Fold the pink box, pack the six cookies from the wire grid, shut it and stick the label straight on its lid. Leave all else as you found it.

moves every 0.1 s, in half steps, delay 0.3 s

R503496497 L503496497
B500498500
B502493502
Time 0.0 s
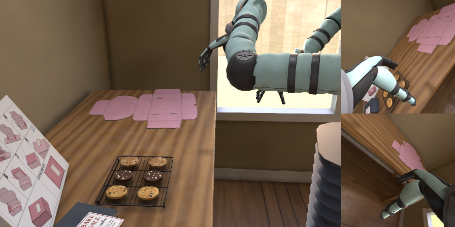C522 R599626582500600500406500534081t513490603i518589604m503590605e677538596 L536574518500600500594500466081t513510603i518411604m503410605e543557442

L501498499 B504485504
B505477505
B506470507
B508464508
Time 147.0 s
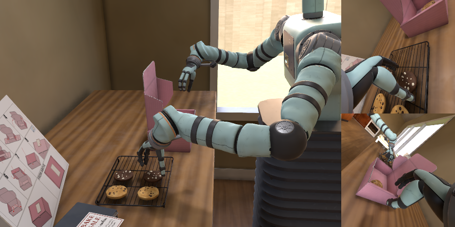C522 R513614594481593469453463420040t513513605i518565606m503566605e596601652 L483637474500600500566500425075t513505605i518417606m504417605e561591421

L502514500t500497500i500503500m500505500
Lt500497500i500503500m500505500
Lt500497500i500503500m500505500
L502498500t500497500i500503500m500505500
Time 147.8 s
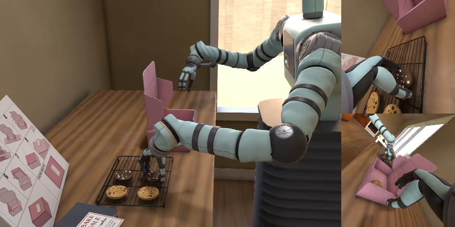C522 R513614594481593469453463420040t513513605i518565606m503566605e596601652 L483643473500600500566500425059t513498605i517424606m504427605e562594422

Lm500499500
Li500504500
Li500504500
L504490501t500501500i500504500
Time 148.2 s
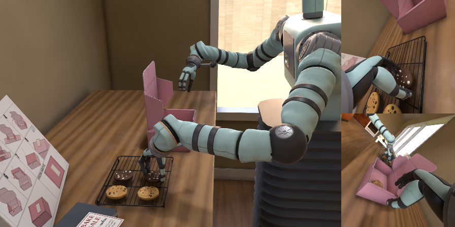C522 R513614594481593469453463420040t513513605i518565606m503566605e596601652 L483643473500600500566500425057t513497604i517428606m503429605e562594422

L507460505t500498500i500501500m500501500
L514430514t500491500i500503499m500503499
L539428545500502498500t500485500i500506499m500505499e496476488
L563442576500504498500i500508499
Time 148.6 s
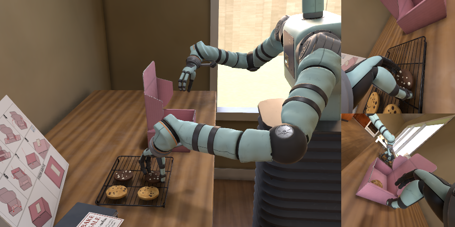C522 R513614594481593469453463420040t513513605i518565606m503566605e596601652 L483642474500600500566500425057t513500605i517431606m504428605e562593422

L575456593500504500500t501486500i500511499m500505500
L576466600500504500500m500506500
L566474610
L551480618502502498500m500505499e453530557
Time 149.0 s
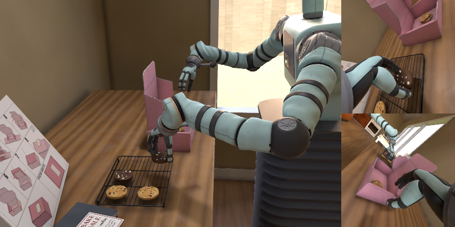C522 R513614594481593469453463420040t513513605i518565606m503566605e596601652 L491629483500600499565499424053t512496605i518431605m504430605e562588419

L535488622e444538578
L522492626502502500500
L516494629
L516496629
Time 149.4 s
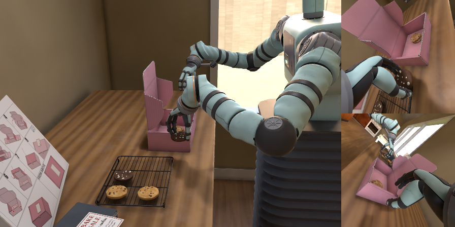C522 R513614594481593469453463420040t513513605i518565606m503566605e596601652 L505623507500600499564499423052t513497605i518432605m504431605e555591426

L518496629
L513498625
L491516608
L467536585
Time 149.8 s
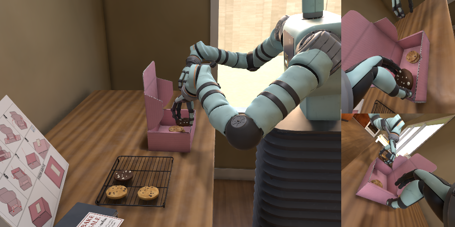C522 R513614594481593469453463420040t513513605i518565606m503566605e596601652 L509623535501600499563499423052t513497605i518432605m503432605e542597448

L462552550
L468560519
L482558502
L494550497
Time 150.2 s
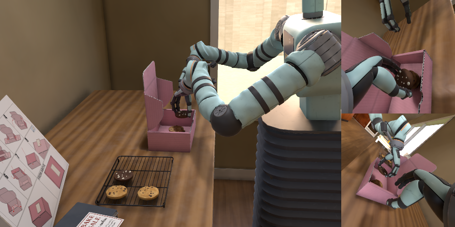C522 R514614594481593469453463420040t513513605i518565606m503566605e596601652 L508626557501600499563499423052t513497605i518432605m504432605e537598470

L497530494
hold
L502500498
L502498498
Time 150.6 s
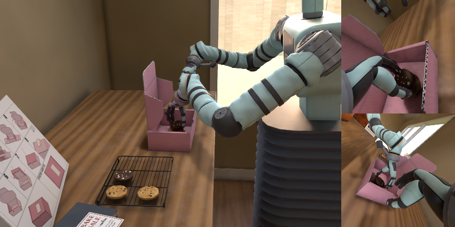C522 R513614594481593469453463420040t513513605i518565606m503566605e596601652 L503638562501600499563499422052t513497605i518432605m504432605e540602474

hold
hold
L501498496
hold
